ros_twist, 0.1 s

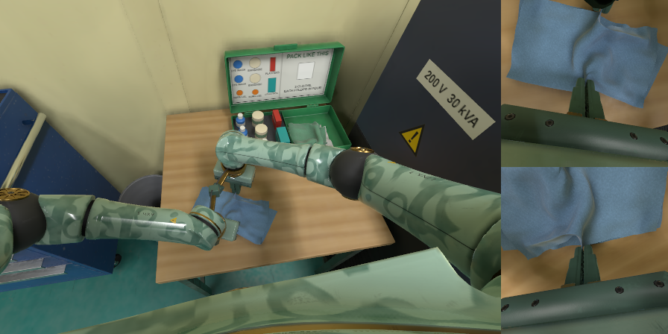R 455 -38 37, -3 1 -100, 46 89 0, 2. L 347 16 41, 34 -17 -93, -45 -89 0, 2. Base. Head -11 56. Camera 105 -14 687, 55 -11 -83, -20 -98 0

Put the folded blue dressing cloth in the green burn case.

right_twist: {linear: {x: -0.006, y: 0.006, z: 0.003}, angular: {x: 0.00, y: 0.00, z: 0.00}}
right_gripper: {position: 0.003}
left_twist: {linear: {x: 0.000, y: 0.000, z: 0.000}, angular: {x: 0.00, y: 0.00, z: 0.00}}
left_gripper: {position: 0.004}
cmd_vel: {linear: {x: 0.000, y: 0.000}, angular: {z: 0.00}}
head: {pan: 0.00, tilt: 0.00}
